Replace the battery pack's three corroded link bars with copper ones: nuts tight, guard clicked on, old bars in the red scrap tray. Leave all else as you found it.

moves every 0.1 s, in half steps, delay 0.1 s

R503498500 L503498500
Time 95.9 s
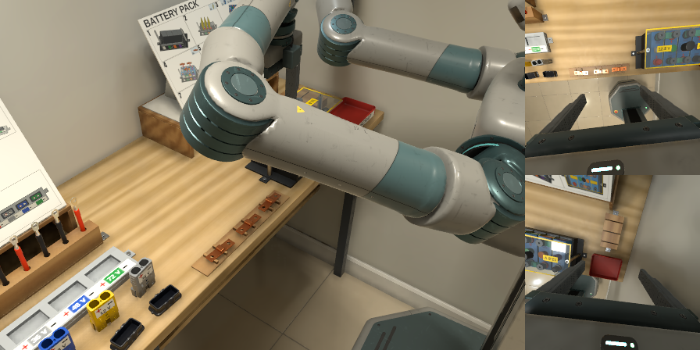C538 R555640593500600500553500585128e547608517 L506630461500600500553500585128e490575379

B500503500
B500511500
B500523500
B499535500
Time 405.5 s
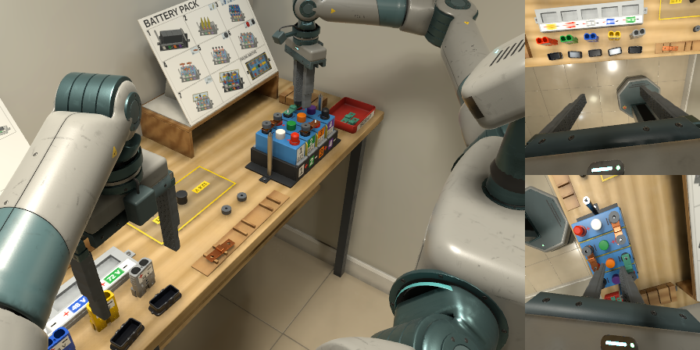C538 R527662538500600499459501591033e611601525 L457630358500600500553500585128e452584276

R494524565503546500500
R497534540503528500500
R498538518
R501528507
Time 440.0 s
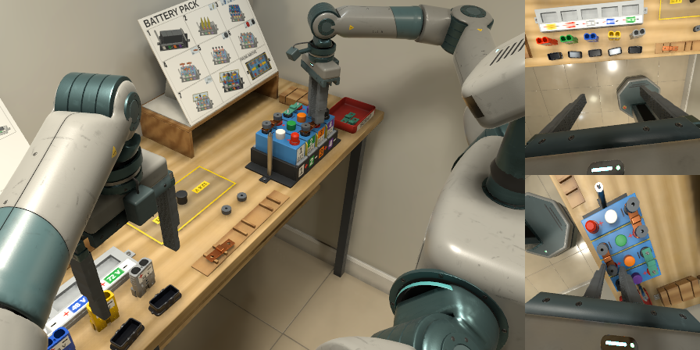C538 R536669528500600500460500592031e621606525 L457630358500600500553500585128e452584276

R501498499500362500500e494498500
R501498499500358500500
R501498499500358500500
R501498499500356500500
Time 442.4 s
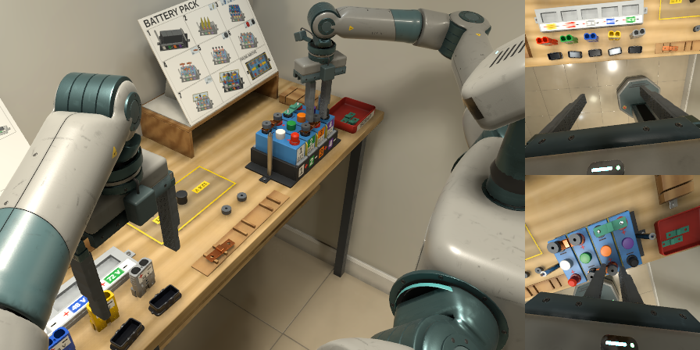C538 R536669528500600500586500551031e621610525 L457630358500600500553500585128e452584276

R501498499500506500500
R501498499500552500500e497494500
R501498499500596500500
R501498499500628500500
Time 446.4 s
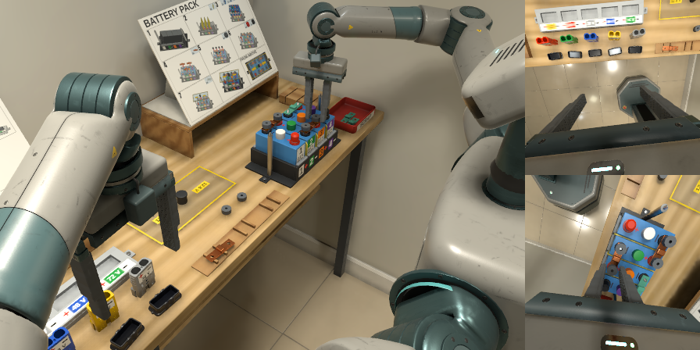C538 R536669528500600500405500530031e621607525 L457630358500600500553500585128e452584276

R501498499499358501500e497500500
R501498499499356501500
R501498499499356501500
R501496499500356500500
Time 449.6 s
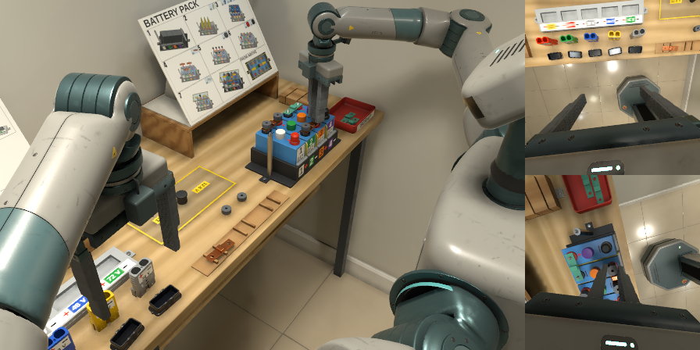C538 R536669528500600500541500409024e621608525 L457630358500600500553500585128e452584276

R501498499500644500500
R501498499501644499500
R501498499501644499500e494492500
R501498499501644499500
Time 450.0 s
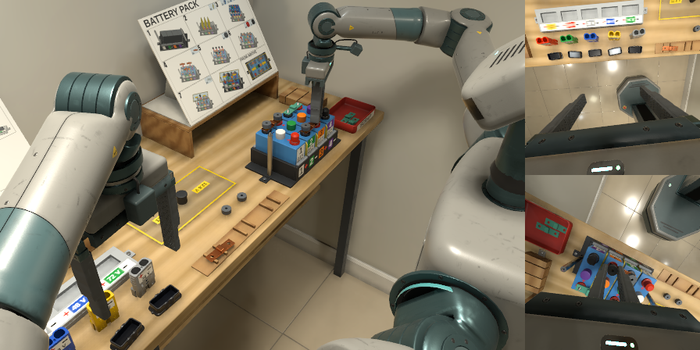C538 R536669528500600500460500408024e621608525 L457630358500600500553500585128e452584276

R501498499501644499500
R501498499501644499500
R501498499501644499500
R501498499501644499500e494494500
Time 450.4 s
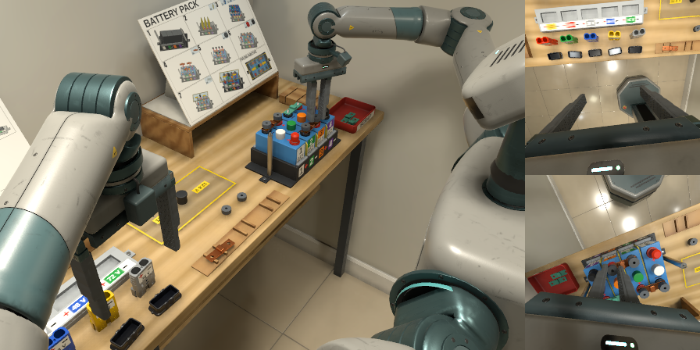C538 R536669528500600500405500468024e621607525 L457630358500600500553500585128e452584276

R501498499501644499500
R501498499500644497500
R501498499500644497500e492492500
R501498499499646499500
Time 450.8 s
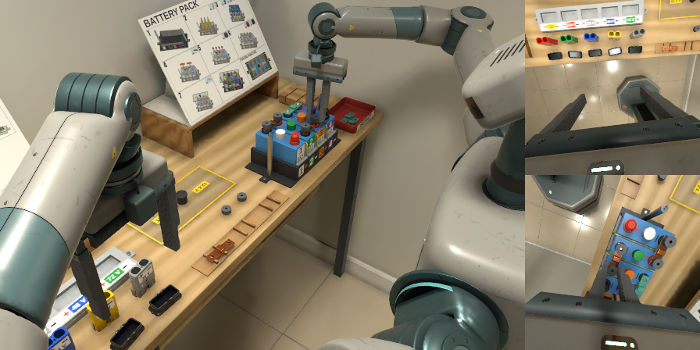C538 R536669528500600500413500549024e622607525 L457630358500600500553500585128e452584276

R501498499499638499500
R501498499499598499500
R501498499499552499500
hold
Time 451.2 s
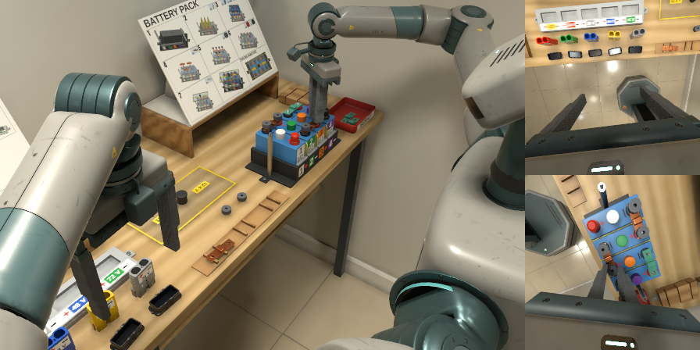C538 R536669528500600500465500594024e621606525 L457630358500600500553500585128e452584276

hold
R501498499500502500500
hold
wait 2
R501496499500496500510
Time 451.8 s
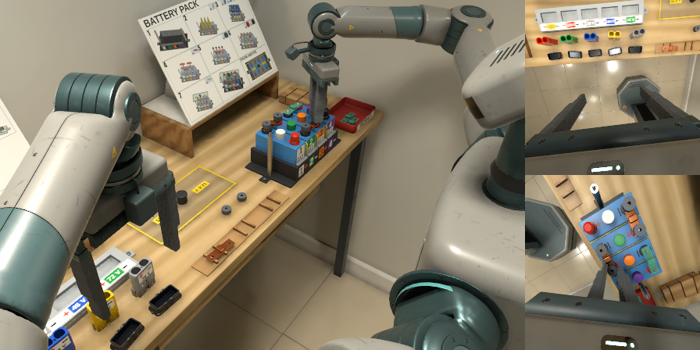C538 R536669528500600500470500595024e621606525 L457630358500600500553500585128e452584276

R501496499500484500508
R501496499500446500500e494494500
R500498497500404500500
R500498497500374500500
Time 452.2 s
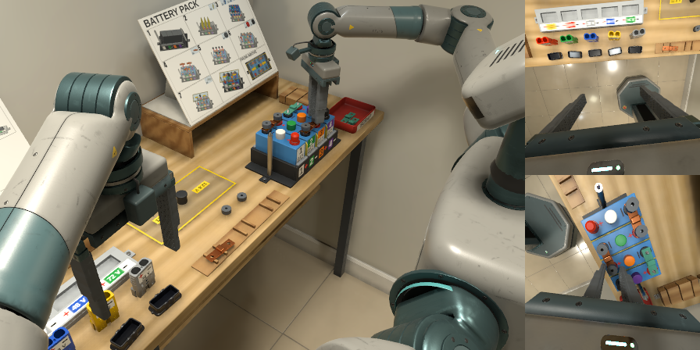C538 R536669528500600500460500592032e621606525 L457630358500600500553500585128e452584276

R501498496500362500500
R501498499500358500500e497500500
R501498499500356500500
R501496499500356500500
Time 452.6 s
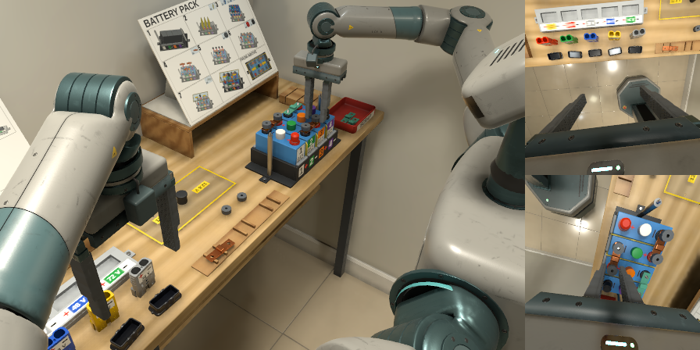C538 R536669528500600500408500540032e621607525 L457630358500600500553500585128e452584276

R501496499500358500500
R501498499499358501500
R501498499499358501500e496504501
R501498499499356501500
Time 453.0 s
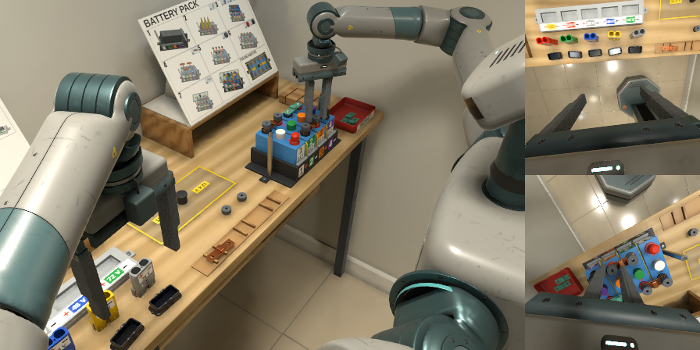C538 R536669528500600500409500459032e621607525 L457630358500600500553500585128e452584276

R503498497500356500500
R503498497500356500500e497498500
R501498499500358500500
R501498499499358501500
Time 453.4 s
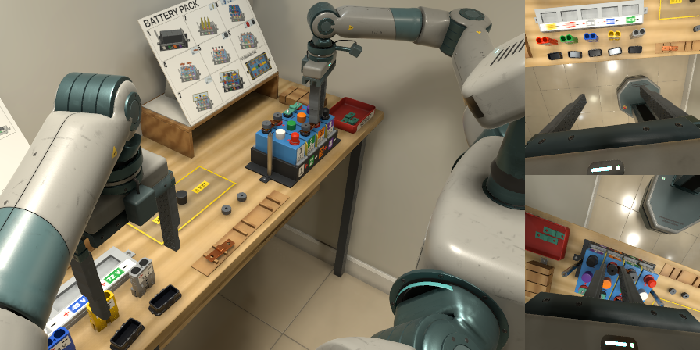C538 R536669528500600500469500405032e621608525 L457630358500600500553500585128e452584276

R501498499499358501500
R501498499499358501500
R501498499500356500500e497498500
R501498499500356500500
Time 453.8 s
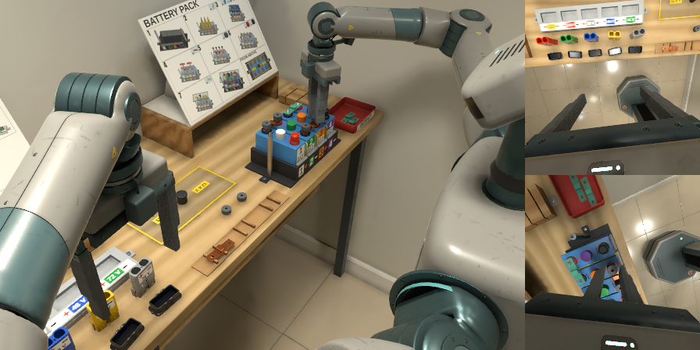C538 R536669528500600500548500412032e621609525 L457630358500600500553500585128e452584276

R500496497500356500500
R500498497499358501500
R501498499499358501500
R501498499499358501500e496504501
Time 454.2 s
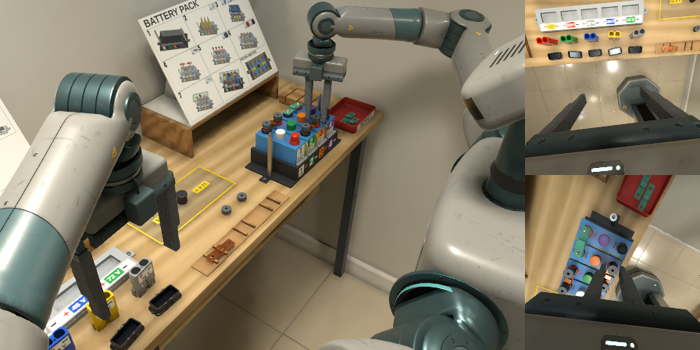C538 R536669528500600500597500477032e621609525 L457630358500600500553500585128e452584276

R501498499500364500500
R501498499500398500500
R501498499500440500469
R501498499500478500500
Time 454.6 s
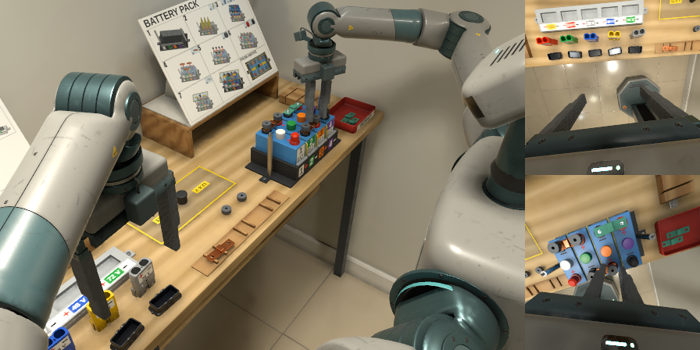C538 R536669528500600500586500551032e621610525 L457630358500600500553500585128e452584276

R501498499500506500500
R501498499500552500500
R501498499501596499500e497494500
R501498499501628499500
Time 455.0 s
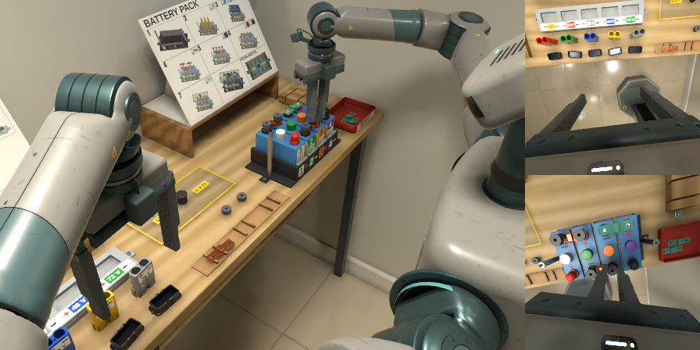C538 R536669528500600499585500553023e621610525 L457630358500600500553500585128e452584276

R501498499501640499500
R500498497501642499500e499490499
R500498497501644499500
R500498497501644499500
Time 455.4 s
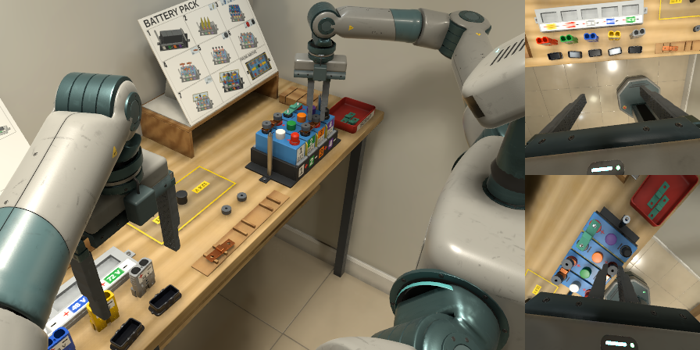C538 R536669528500600499598500479023e621609525 L457630358500600500553500585128e452584276

R500498497501644499500
R500498497501644499500
R500498497500644500500e497494500
R500498497500644500500
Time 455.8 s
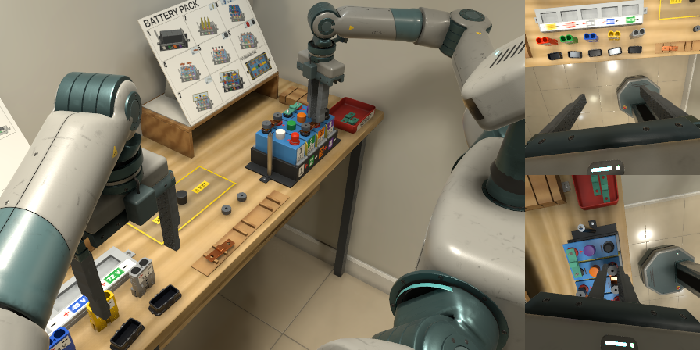C538 R536669528500600500550500414022e621609525 L457630358500600500553500585128e452584276

R501498499500644500500
R501498499500644500500
R501498499501644499500e494494500
R501498499501644499500
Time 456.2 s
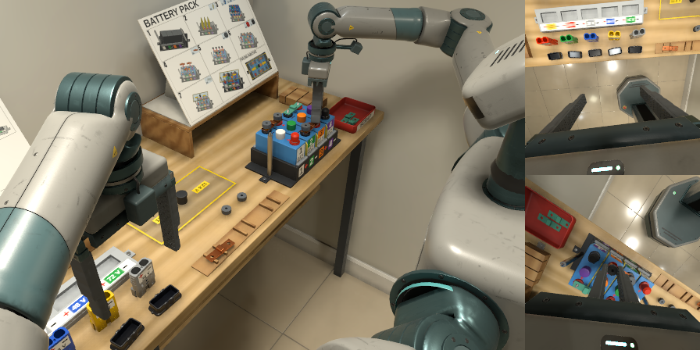C538 R536669528500600500470500405022e621608525 L457630358500600500553500585128e452584276

R501498499501644499500
R501498499501644499500e494494500
R501498499501644499500
R501498499501644499500
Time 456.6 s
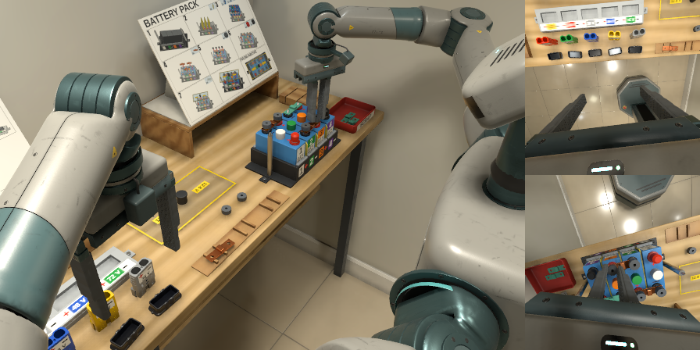C538 R536669528500600500409500458022e621607525 L457630358500600500553500585128e452584276

R501498499501644499500e494494500
R501498499501644499500
R501498499501644499500
R501498499500644497500e492492500
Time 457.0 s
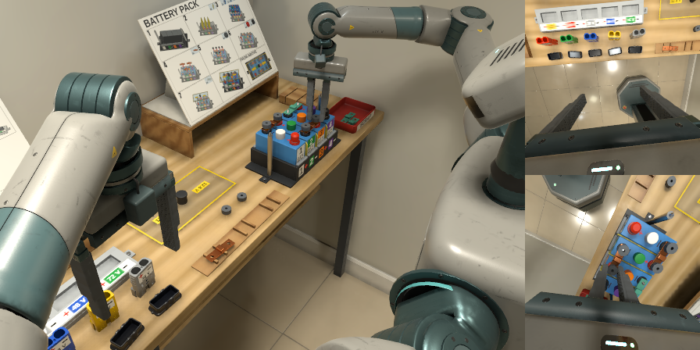C538 R536669528499600500408500539022e622607525 L457630358500600500553500585128e452584276

R501498499500638497500
R501498499499598499500
R501498499499554499500
hold
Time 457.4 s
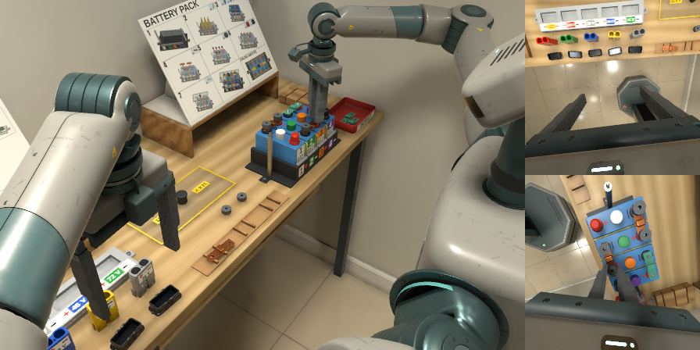C538 R536669528500600500461500592022e621606525 L457630358500600500553500585128e452584276

hold
hold
hold
R501498499500496500510
R501496499500484500509
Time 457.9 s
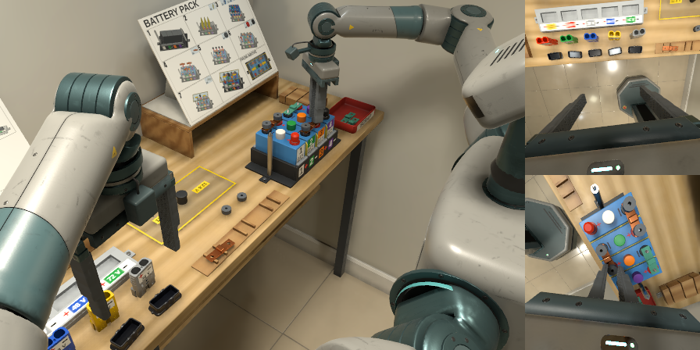C538 R536669528500600500469500595022e621606525 L457630358500600500553500585128e452584276

R501496499500448500500
R501496499499410499500e494496500
R503498497500382500500
R501498499500370500500
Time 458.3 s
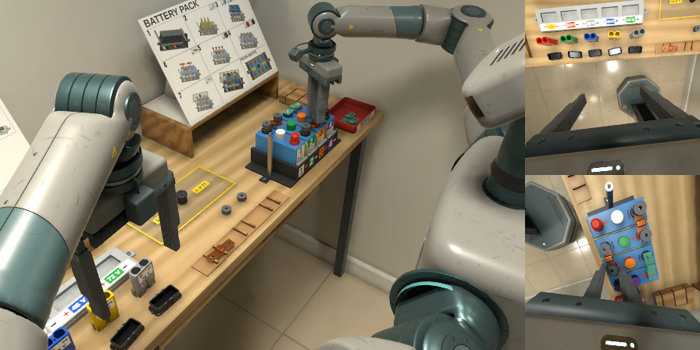C538 R536669528500600500447500585031e621606525 L457630358500600500553500585128e452584276

R503498497500366500500
R501498499500364500500
R500498497500366500500e493502501
R501498499500366500500
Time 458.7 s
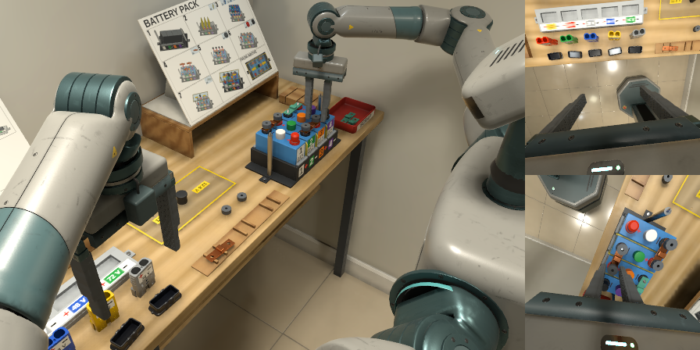C538 R536669528500600500403500525031e621607525 L457630358500600500553500585128e452584276

R501496499499366501500
R501498499499364501500e497502500
R501498499499366501500
R501498499501366501500
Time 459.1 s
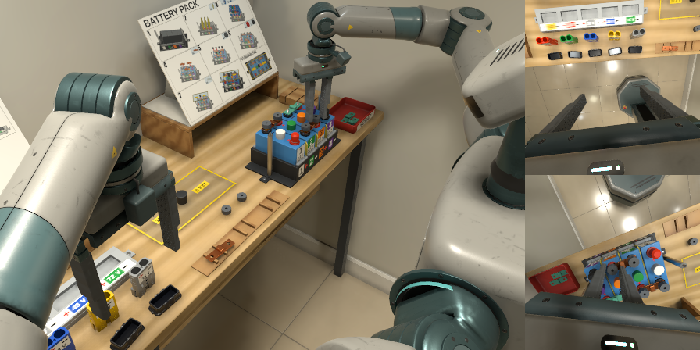C538 R536669528500600500413500450031e621607525 L457630358500600500553500585128e452584276

R500498497501366501500
R501498499500364500500e497498500
R501498499500366500500
R501496499499366501500
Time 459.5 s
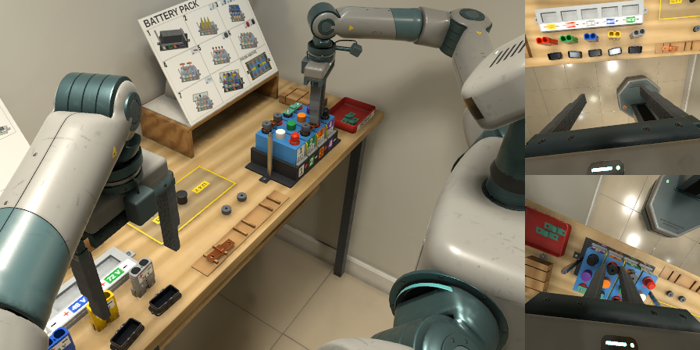C538 R536669528500600500474500404031e621608525 L457630358500600500553500585128e452584276

R500498497499366501500
R501498499500366500500
R501498499500366500500e493502501
R501498499500366500500
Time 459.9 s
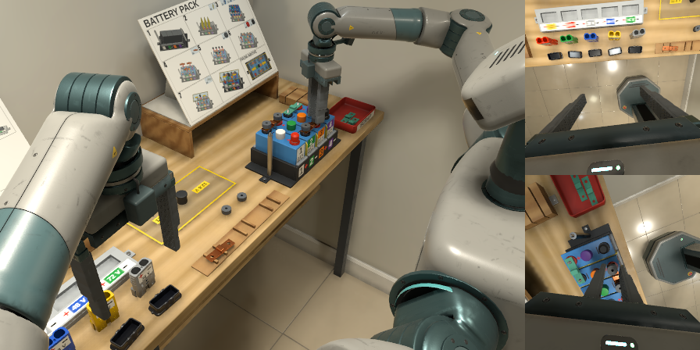C538 R536669528500600500549500413031e621609525 L457630358500600500553500585128e452584276

R501498499500364500500
R501498499500364500500
R501498499500364500500e497498500
R503498497500366500500
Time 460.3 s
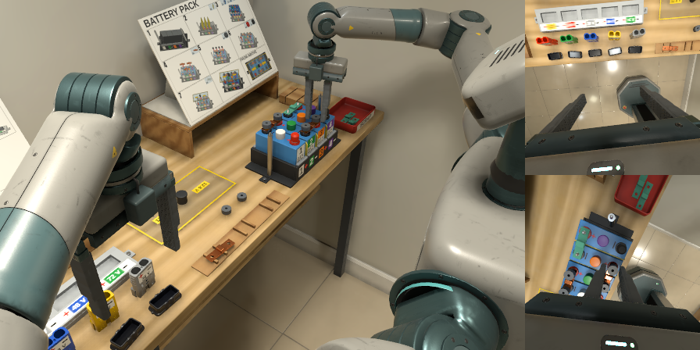C538 R536669528500600500596500473031e621609525 L457630358500600500553500585128e452584276

R501498496500366500500
R500496497500366500500
R501498499500366500500
R501498499500372500500e493502501
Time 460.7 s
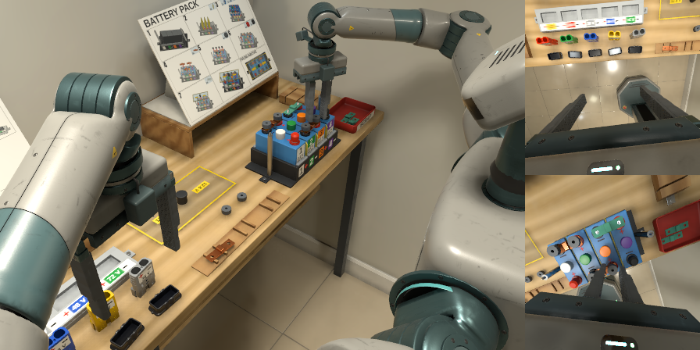C538 R536669528500600500588500548031e621610525 L457630358500600500553500585128e452584276

R501498499500404500500
R501498499500444500469
R501498499500480500500
R501498499500506500500
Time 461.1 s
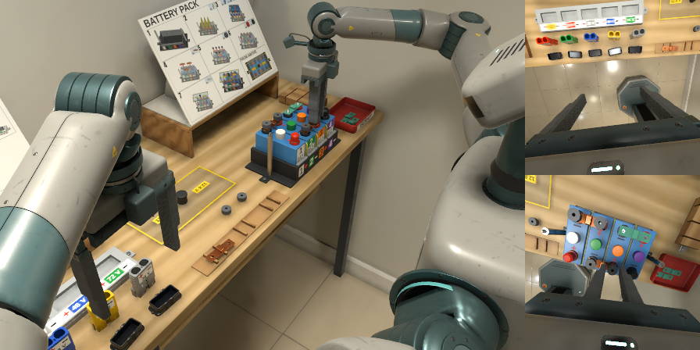C538 R536669528500600500545500589026e621610525 L457630358500600500553500585128e452584276

R501498499500548500500
R501498499500590500500
R501498499500622500500e494496500
R501498499500634500500
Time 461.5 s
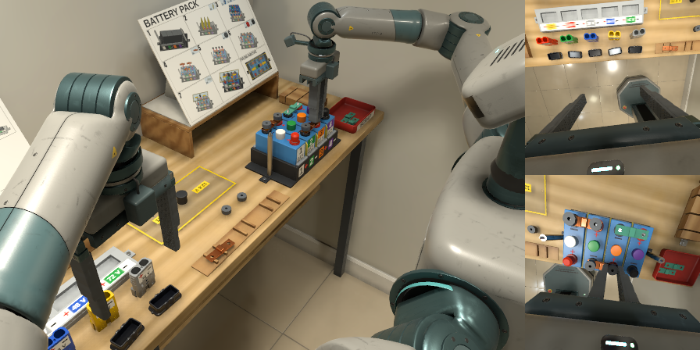C538 R536669528500600500562500579022e621610525 L457630358500600500553500585128e452584276

R501498499500636500500
R501498499500636500500e494494500
R501498499500636500500
R501498499500636500500
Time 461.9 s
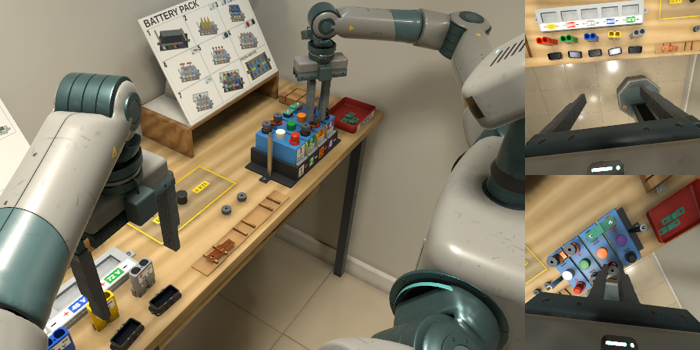C538 R536669528500600500599500513022e621610525 L457630358500600500553500585128e452584276

R501498499500636500500e494496500
R501498499501638499500
R501498499501638499500
R501498499500638500500e494494500
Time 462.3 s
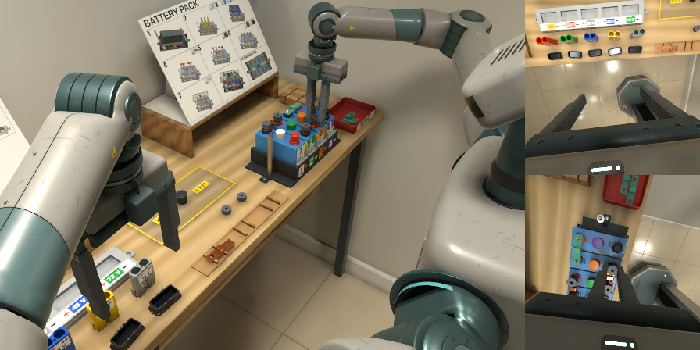C538 R536669528500600500579500439022e621609525 L457630358500600500553500585128e452584276

R501498499500636500500
R501498499500636500500
R501498499500636500500e496490499
R501498499500636500500
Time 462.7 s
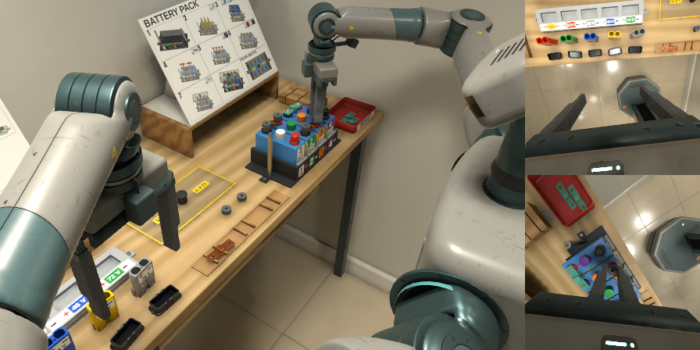C538 R536669528500600500512500401022e621608525 L457630358500600500553500585128e452584276

R501498499500636500500
R501498499500638500500
R501498499500638500500
R501498499500638500500e492494500
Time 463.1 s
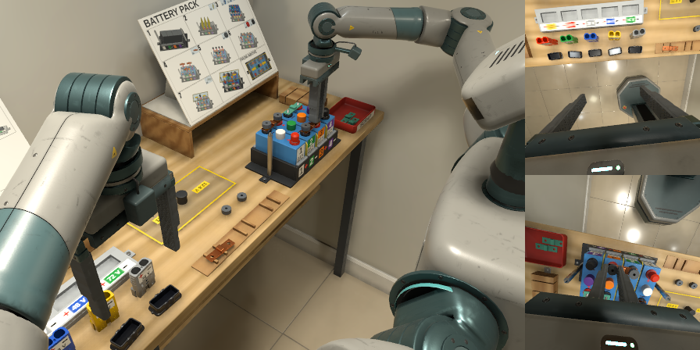C538 R536669528500600500438500422022e622607525 L457630358500600500553500585128e452584276

R501498499499636499500
R501498499499634499500
R501498499500624500500
R501498499501608499500
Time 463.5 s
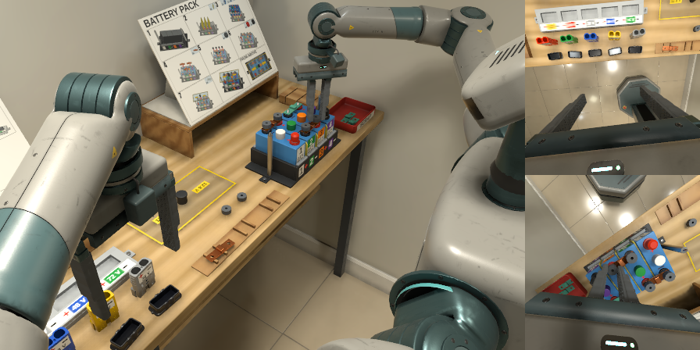C538 R536669528500600500401500489022e621607525 L457630358500600500553500585128e452584276

R501498499501586499500e494492500
R501498499501566499500
R501498499500554500500
R501498499500546500500
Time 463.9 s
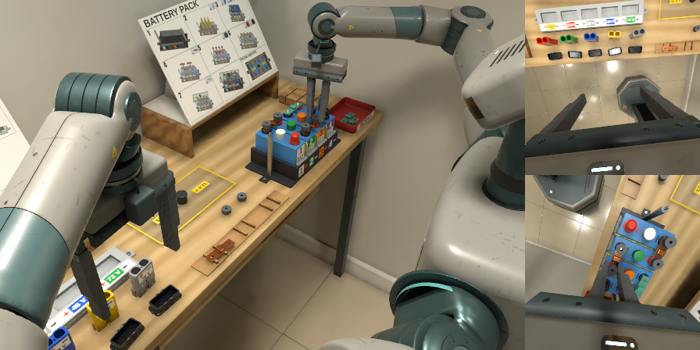C538 R536669528500600500409500543022e621606525 L457630358500600500553500585128e452584276

R501498499500534500500
hold
hold
hold
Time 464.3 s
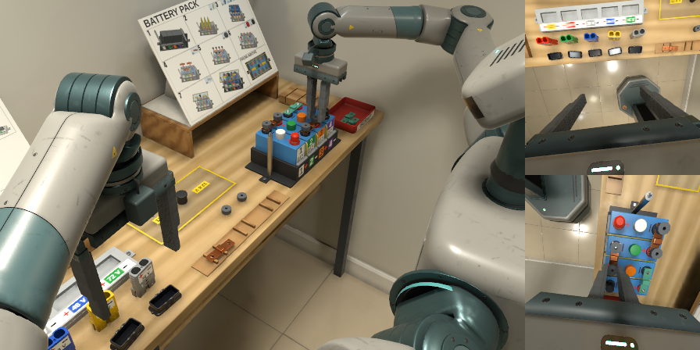C538 R536669528500600500420500560022e621606525 L457630358500600500553500585128e452584276

hold
R501498499500502500511
hold
hold
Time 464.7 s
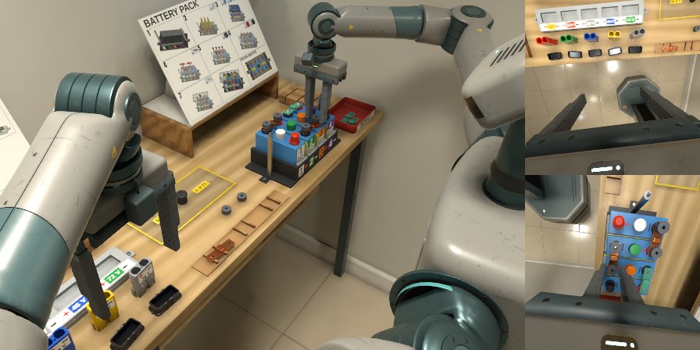C538 R536669528500600500421500561033e621606525 L457630358500600500553500585128e452584276

hold
R500490497
R500478497
R493464507
R483458523
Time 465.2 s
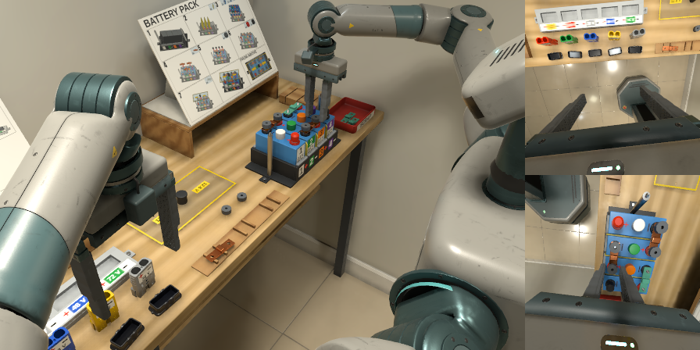C538 R536667528500600500421500561033e621606525 L457630358500600500553500585128e452584276

R466462545500498500500
R446476568500496500500
R437492579e419482501
R439506577501496499500
